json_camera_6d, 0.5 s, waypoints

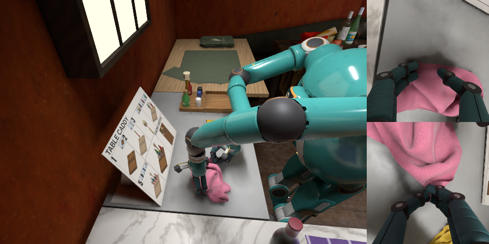R 144 162 914, -34 64 69, -85 -52 6, 0, tips 0 -4 146, 12 4 147, -12 5 148. L 54 242 816, 5 81 58, -24 -55 80, 36, tips 0 27 146, 12 -26 146, -12 -26 147. Base. Camera 711, -4 -79 -61
{"right": {"position": [0.144, 0.162, 0.914], "rotation": [-0.397, 0.572, -0.718, -0.853, -0.519, 0.058], "gripper": 0.000, "thumb": [0.000, -0.004, 0.146], "index": [0.012, 0.004, 0.147], "middle": [-0.012, 0.005, 0.148]}, "left": {"position": [0.054, 0.242, 0.816], "rotation": [-0.969, 0.183, -0.168, -0.243, -0.555, 0.796], "gripper": 0.036, "thumb": [0.000, 0.027, 0.146], "index": [0.012, -0.026, 0.146], "middle": [-0.012, -0.026, 0.147]}, "base": [0.000, 0.000, 0.000]}

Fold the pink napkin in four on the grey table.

{"right": {"position": [0.144, 0.162, 0.914], "rotation": [-0.397, 0.572, -0.717, -0.853, -0.519, 0.059], "gripper": 0.000, "thumb": [0.000, 0.013, 0.137], "index": [0.012, -0.007, 0.141], "middle": [-0.012, -0.010, 0.140]}, "left": {"position": [0.055, 0.248, 0.820], "rotation": [-0.969, 0.183, -0.168, -0.243, -0.555, 0.796], "gripper": 0.036, "thumb": [0.000, 0.027, 0.146], "index": [0.012, -0.026, 0.146], "middle": [-0.012, -0.026, 0.146]}, "base": [0.000, 0.000, 0.000]}
